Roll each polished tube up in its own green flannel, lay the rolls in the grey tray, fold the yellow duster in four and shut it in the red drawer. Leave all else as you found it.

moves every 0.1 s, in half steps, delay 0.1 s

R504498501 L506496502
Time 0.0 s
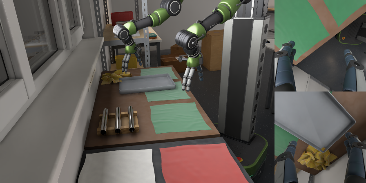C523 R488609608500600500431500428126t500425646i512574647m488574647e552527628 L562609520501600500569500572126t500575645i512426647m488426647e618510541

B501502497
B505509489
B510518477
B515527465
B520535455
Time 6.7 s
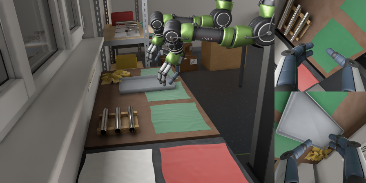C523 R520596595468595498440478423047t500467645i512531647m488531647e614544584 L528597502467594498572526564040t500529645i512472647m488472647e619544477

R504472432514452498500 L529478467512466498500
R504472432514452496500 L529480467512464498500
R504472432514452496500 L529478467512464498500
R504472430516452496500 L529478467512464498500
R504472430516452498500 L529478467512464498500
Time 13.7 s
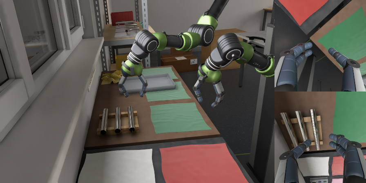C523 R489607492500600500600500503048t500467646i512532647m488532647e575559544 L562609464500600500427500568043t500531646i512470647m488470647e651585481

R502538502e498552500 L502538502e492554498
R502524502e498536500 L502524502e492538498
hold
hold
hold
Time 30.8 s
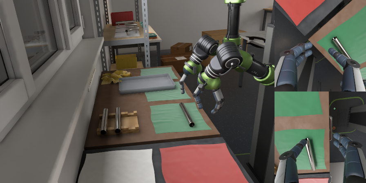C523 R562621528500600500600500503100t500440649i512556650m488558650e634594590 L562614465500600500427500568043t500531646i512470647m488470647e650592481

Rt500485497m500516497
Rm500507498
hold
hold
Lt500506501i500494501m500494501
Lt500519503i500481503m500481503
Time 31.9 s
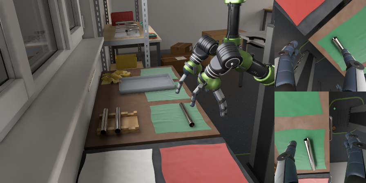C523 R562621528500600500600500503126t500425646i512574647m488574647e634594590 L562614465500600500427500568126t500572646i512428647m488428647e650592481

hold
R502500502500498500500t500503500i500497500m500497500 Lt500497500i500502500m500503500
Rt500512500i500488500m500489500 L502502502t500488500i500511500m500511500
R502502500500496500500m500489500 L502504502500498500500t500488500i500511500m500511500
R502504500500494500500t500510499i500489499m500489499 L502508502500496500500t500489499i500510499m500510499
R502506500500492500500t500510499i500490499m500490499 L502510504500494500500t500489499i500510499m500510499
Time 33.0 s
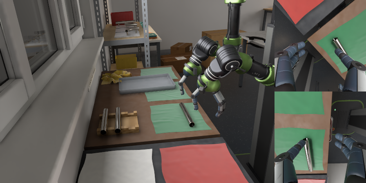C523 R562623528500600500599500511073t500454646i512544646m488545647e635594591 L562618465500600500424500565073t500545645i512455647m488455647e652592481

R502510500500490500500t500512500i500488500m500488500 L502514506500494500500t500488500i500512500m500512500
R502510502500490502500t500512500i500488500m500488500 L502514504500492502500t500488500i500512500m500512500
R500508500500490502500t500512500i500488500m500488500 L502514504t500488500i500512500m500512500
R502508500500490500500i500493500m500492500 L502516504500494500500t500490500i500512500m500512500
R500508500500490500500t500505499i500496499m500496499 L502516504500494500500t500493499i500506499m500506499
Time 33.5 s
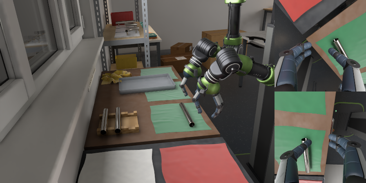C523 R562625528500600500598500518040t500471646i512528647m488528647e636593592 L562621466500600500421500561038t500527646i512472647m488472647e654591482

R500508500500490500500t500503500i500497500m500497500 L502516504500494500500t500497500i500503500m500503500
R500508500500490500500t500504499m500497500 L502514504500492500500t500494499i500505499m500505499
R502508500500490500500t500509498i500493499m500493499 L502514504t500485495i500512497m500512497
R502510500500490500500t500502500i500499500m500499500 L502514504500492500500t500498500i500502500m500502500
R502510500500490500500t500507499i500495499m500495499 L502514506t500505502i500498501
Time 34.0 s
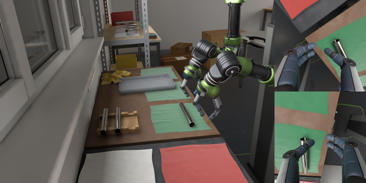C523 R562627528500600500597500525027t500479644i512522646m488522646e637593592 L562624467500600500418500558016t500515643i512482645m488482645e656591482

R502510500500490500500t500497502i500501501m500501501 L504514506500494500500t500509503
R502508500500490500500t500498501 L504514504500494502500
R500508500500490502500t500496501 L504514504500492500500
R500508502500490502500 L502514504
R500510500500490500500 L502514504500494500500
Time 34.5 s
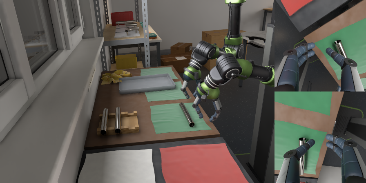C523 R562629528500600500595500531030t500476646i512523647m488523647e637593593 L563627468500600500416500554029t500524646i512478647m488478646e658590482

R502510500500490500500 L502514504500494502500
R502508500500490500500 L502516504500492502500
R502508500500490500500 L502516504500492500500
R500508500500490500500 L502514504
R500508500500490500500 L502514504500494500500
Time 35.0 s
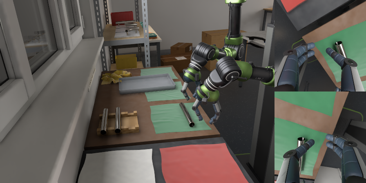C523 R561631528500600500592500538030t500476646i512523647m488523647e638593593 L563630468500600500413500550029t500524646i512478647m488478646e660590482

R500508500500492500500 L502512504500494500500
R502508500500492500500 L502512504500494500500
L502510504
R500504500500496500500
hold
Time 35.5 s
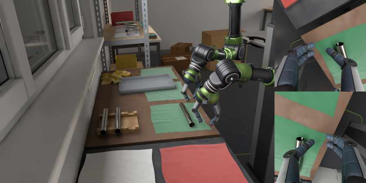C523 R562632528500600501591500542030t500476646i512523647m488523647e638593594 L563632469500600500412500547029t500524646i512478647m488478646e661589481

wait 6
L500500500
hold
hold
hold
R502500500t500501500i500499500m500499500 L502500500500496500500t500499500
R502502500500502502500t500505499i500496499m500496499 L502502500500494500500t500495498i500504499m500503499
R500506500500504502500t500502500i500497500m500498500 L500504500500490500500t500498500i500502500m500502500
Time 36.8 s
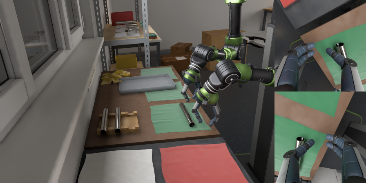C523 R561633528500600501591500542028t500477646i512522647m488522647e638593594 L563633469500600500411500546028t500523645i512478647m488478646e661589481

R500508500500506500500t500506498i500495499m500495499 L500508500500486502500t500494498i500505499m500504499
R498510500500508500500t500499500i500500501m500499500 L498510502500482502500t500500501i500500501m500501501
R498512498498510500500t500499500i500501500 L498512502500480502500t500501501
R498514498498512500500t500498501m500501500 L498514502500478500500
R498514498498514500500 L498514502500476500500i500499500
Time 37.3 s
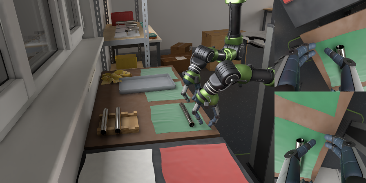C523 R561634528500600500593500538024t500479645i512520647m488519646e638593593 L562634469500600500407500537024t500521645i512480647m488480647e663589481

R498514498500512502500 L500514502500478500500
R498512498500510502500 L500514502500480500500
R500510498500508500500 L500510502500484500500
R500506498500506500500 L500508500500488500500
hold
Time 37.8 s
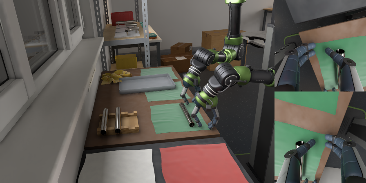C523 R560637527500600500595500531025t500478645i512521646m488520646e638593593 L562637469500600500403500524025t500521646i512479647m488480647e664589480

R500502500
hold
hold
Lm500499500
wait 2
R502502502 L502502500
L502506500
R502506500 L502508500
L502510500m500499500
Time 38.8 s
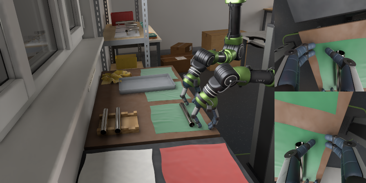C523 R560638527499600500595501530025t500478645i512520646m488520646e638593593 L562637469500600500403500522025t500521646i512479647m488480647e664588480

hold
Rm500501501 Lm500499500
Ri500500501 Lt500501500
L500508500
hold
Rm500502501
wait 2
Rt500503500i500498500m500498500 Lt500497499i500502500m500502500
Rt500508497i500494498m500494498 L502506500t500489496i500509498m500508498
Rt500514495i500489497m500490497 Lt500481492i500515495m500514495
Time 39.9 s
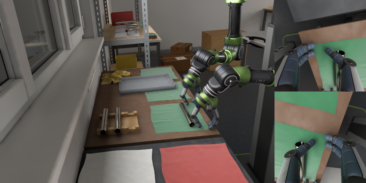C523 R560638527500600500595501530022t500480645i512519646m488519646e637593593 L562638469500600500403500522023t500520645i512480646m488480646e664589480

R500504502m500491497 Lt500481492i500515495m500515495
Rt500513495i500489497m500489497 L500504502t500484493i500513495m500514495
Rt500507497i500493498m500493498 L502500500t500512506i500492504m500492504
R502498500t500506499i500494499m500494499 L502498500t500507505i500497503m500496503
Ri500496499m500496499 Lt500499501i500504500m500502500
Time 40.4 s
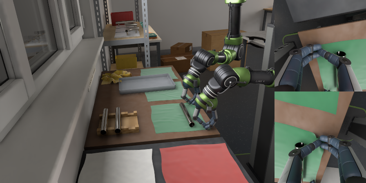C523 R560638527500600500595500530000t500496639i512506643m488506643e638593593 L562638469500600500403500522000t500507641i512492643m488492643e664588480

Ri500496499m500496499 Lt500487494i500510496m500509497
Rt500504499i500495499m500495499 Lt500487494i500510496m500510496
Lt500511505i500491504m500492504
Rt500501500i500499500m500498500 Lt500515506i500488504m500488504
Rt500498502i500500501m500500501 Li500488503
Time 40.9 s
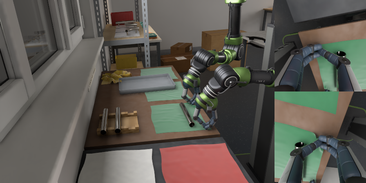C523 R560638527500600500595500530000t500496641i512504644m488504643e638593593 L562638469500600500403500522000t500507642i512494644m488493644e664588480

Rt500497502i500501501m500501501 Lt500509503i500489503m500490503
Rt500497502i500502501m500502501 Lt500508502i500491502m500492502
Rt500497502i500502501m500502501 Lt500507502i500492502m500492502
Rt500497502m500502501 Lt500507502m500492502
Ri500503501m500502501 Lt500507502i500493502m500493502
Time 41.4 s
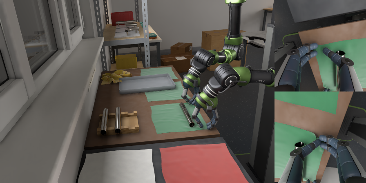C523 R560638527500600500595500530000t500493644i512506645m488506645e638593593 L562638469500600500402500522015t500516645i512484646m488484646e664588480

Rt500498501m500502501
Rt500498501i500502501 Lm500494502
Li500495502
Rt500498501
Lm500495502
Rt500498501m500502501
Li500496502
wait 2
Ri500501501 Lt500503502m500496502
Rt500501500i500500501m500499500 Lt500499501i500501501m500500501
R500504500t500508496i500493497m500493497 Lt500495500i500505500m500504500
Rt500518490i500486493m500485493 Lt500494500i500506500m500505500
R500504500t500525484i500480489m500480489 L502508500t500494500i500506500m500506500
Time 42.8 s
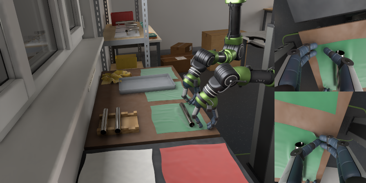C523 R560638527500600500595500530000t500496642i512504644m488504644e638593593 L562637469499600500402499522012t500515646i512487647m488486647e664588480

Rm500483491 Lt500494500i500505500m500505500
R500504500t500519488 Lt500494500i500506500m500505500
Ri500484492 Lt500494500i500505500m500505500
R502506500 L504508500t500494500i500505500m500505500
R502508500 Lt500495500i500505500m500505500
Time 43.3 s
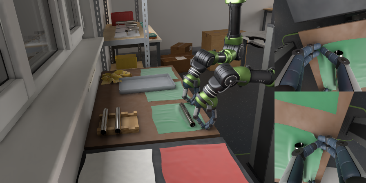C523 R560638527499600500595501530000t500499641i512502644m488502643e638593593 L562637469499600500403499522000t500507646i512495647m488493647e664588480

R502506500 Lt500495500i500505500m500505500
Lt500500499m500505500
Lt500494497i500505498m500505498
R500504500 Lt500482490i500514493m500513493
Lt500472483i500521488m500520488
Lt500469480i500523486m500522487
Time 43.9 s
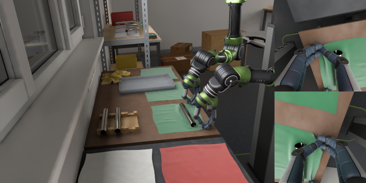C523 R560638527499600500595501530000t500499641i512502644m488502643e638593593 L562637469499600500403499522000t500505645i512497647m488498646e664588480

Lt500471481
Lt500473482
L502508500
R502506500
hold
hold
R500504500
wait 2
L500506500
R500502500 L500504500
R500498500 L500502500
R500494500 L500498500
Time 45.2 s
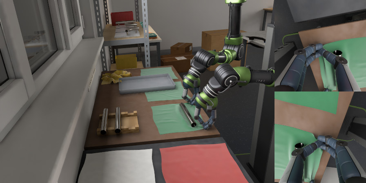C523 R560638527499600500595501530000t500499641i512502644m488502643e638593593 L562638469500600500402500522000t500502644i512498646m488499645e664588480

R500490500 L500494500
R500486500i500484491 L500490500
R498482500 L498488500t500477484
R496482500 L498486502
R494482500 L496484502
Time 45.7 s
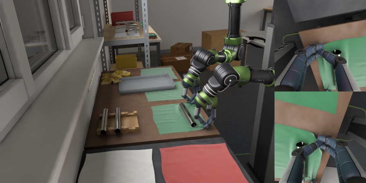C523 R560636527500600500595500530000t500499641i512502644m488502643e637593593 L561636469500600500402500522000t500499643i512500645m488500645e663589479

R494484500 L494486502i500520488
R492486500m500484492 L492486500
R492486500 L492486500
R492486500 L492486502
R492488500 L494488502m500518489
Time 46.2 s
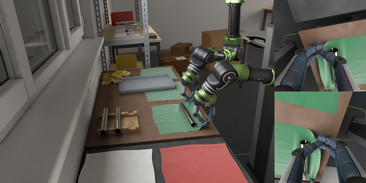C523 R558633527500600500595500530000t500499641i512502644m488501644e636593591 L560634469500600500403500522000t500499643i512500645m488501645e662589479

R494490500 L496492502
L498494500
R498496500
hold
hold
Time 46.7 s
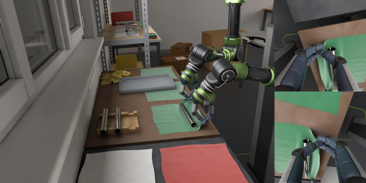C523 R557632527500600500595500530000t500499641i512502644m488501644e635594590 L559632469500600500402500522000t500499643i512500645m488501645e661590479

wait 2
R500498500 L500498500
R498496500 L498496500
R496494502 L494494500
R492492502 L490490500
R488490502 L488488500
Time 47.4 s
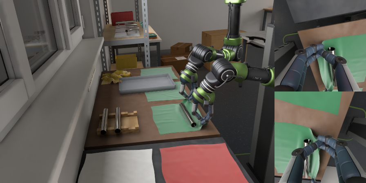C523 R557632527500600500595500530000t500499641i512502644m488501644e635594590 L558632469500600500402500522000t500499642i512501645m488501645e660590479

R484488502 L484486500
R482486501 L482486497
R482488501 L482488497
R480490501 L482490497
R480494503 L480492499
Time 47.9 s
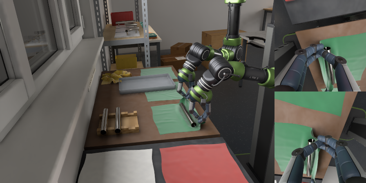C523 R553629527500600500595500530000t500499641i512502644m488501644e633594588 L555629469500600500403500522000t500499642i512501645m488501645e656591478

R480494501 L480494499
R478496501 L478496499
R478498501 L478496497
R478498501 L478498497
R480500501 L478500499
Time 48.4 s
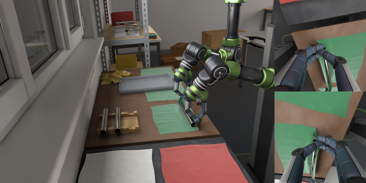C523 R549629527500600500595500530000t500499641i512502644m488501644e630594585 L551629469500600500402500522000t500499642i512501645m488501645e651592477

R480500499 L478502499
R480504501 L480504499
R480506501 L480504499
R482506501 L482504499
R484504500 L484504500
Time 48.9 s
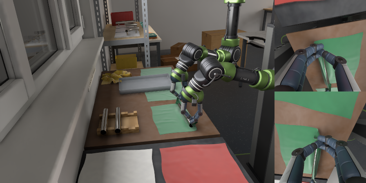C523 R544629527500600500595500530000t500499641i512502644m488501644e628594583 L546629468500600500402500522000t500499643i512501645m488501645e646593476

R486504500 L488504500
L492502500
hold
R500500502 L498500500
hold
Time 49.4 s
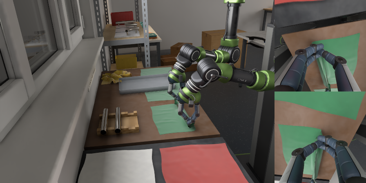C523 R542630527500600500595500530000t500499641i512502644m488501644e627594583 L544630468500600500402500522000t500499642i512501645m488501645e645593476

hold
hold
hold
R500500500 L500500500
R498500500 L498500500
